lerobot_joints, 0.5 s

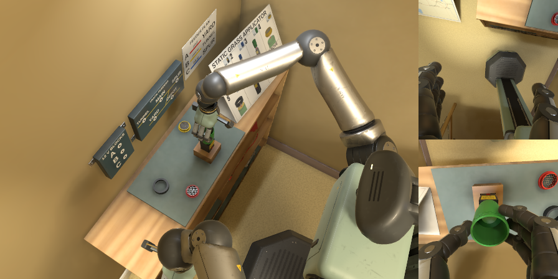R joints 125 28 -123 92 -74 29 62, 577 -201 186, 1 0 -100, 6 100 0, 46, tips 0 -30 145, 23 23 145, 0 33 147, -23 26 146. L joints -13 142 43 118 -77 52 -120, 409 262 346, 0 0 -100, 0 -100 0, 126, tips 0 76 145, 23 -74 147, 0 -74 147, -23 -74 147. Torso joints 672. Base. Camera 300 349 1234, 21 -43 -88, -90 -44 0
{"right_j1.pos": 125.3, "right_j2.pos": 28.3, "right_j3.pos": -123.2, "right_j4.pos": 91.6, "right_j5.pos": -73.8, "right_j6.pos": 29.4, "right_j7.pos": 61.8, "right_grip.pos": 36, "right_thumb_x.pos": 0.0, "right_thumb_y.pos": -30.2, "right_thumb_z.pos": 144.7, "right_index_x.pos": 23.0, "right_index_y.pos": 23.1, "right_index_z.pos": 145.0, "right_middle_x.pos": 0.0, "right_middle_y.pos": 33.0, "right_middle_z.pos": 146.7, "right_ring_x.pos": -23.0, "right_ring_y.pos": 25.5, "right_ring_z.pos": 146.1, "left_j1.pos": -12.8, "left_j2.pos": 141.7, "left_j3.pos": 42.8, "left_j4.pos": 117.6, "left_j5.pos": -77.0, "left_j6.pos": 52.4, "left_j7.pos": -119.6, "left_grip.pos": 100, "left_thumb_x.pos": 0.0, "left_thumb_y.pos": 75.7, "left_thumb_z.pos": 144.9, "left_index_x.pos": 23.0, "left_index_y.pos": -74.1, "left_index_z.pos": 146.5, "left_middle_x.pos": 0.0, "left_middle_y.pos": -74.1, "left_middle_z.pos": 146.5, "left_ring_x.pos": -23.0, "left_ring_y.pos": -74.1, "left_ring_z.pos": 146.5, "t1.pos": 672.0, "forward.pos": 0.0, "left.pos": 0.0, "turn_left.pos": 0.0}

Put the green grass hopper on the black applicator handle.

{"right_j1.pos": 124.8, "right_j2.pos": 27.5, "right_j3.pos": -122.8, "right_j4.pos": 91.2, "right_j5.pos": -74.6, "right_j6.pos": 28.8, "right_j7.pos": 122.4, "right_grip.pos": 24, "right_thumb_x.pos": 0.0, "right_thumb_y.pos": -15.3, "right_thumb_z.pos": 141.2, "right_index_x.pos": 23.0, "right_index_y.pos": 20.1, "right_index_z.pos": 145.1, "right_middle_x.pos": 0.0, "right_middle_y.pos": 17.8, "right_middle_z.pos": 143.6, "right_ring_x.pos": -23.0, "right_ring_y.pos": 20.0, "right_ring_z.pos": 144.8, "left_j1.pos": -12.9, "left_j2.pos": 141.8, "left_j3.pos": 42.8, "left_j4.pos": 117.6, "left_j5.pos": -77.0, "left_j6.pos": 52.4, "left_j7.pos": -119.6, "left_grip.pos": 100, "left_thumb_x.pos": 0.0, "left_thumb_y.pos": 75.7, "left_thumb_z.pos": 144.9, "left_index_x.pos": 23.0, "left_index_y.pos": -74.1, "left_index_z.pos": 146.5, "left_middle_x.pos": 0.0, "left_middle_y.pos": -74.1, "left_middle_z.pos": 146.5, "left_ring_x.pos": -23.0, "left_ring_y.pos": -74.1, "left_ring_z.pos": 146.5, "t1.pos": 671.9, "forward.pos": 0.0, "left.pos": 0.2, "turn_left.pos": 0.0}
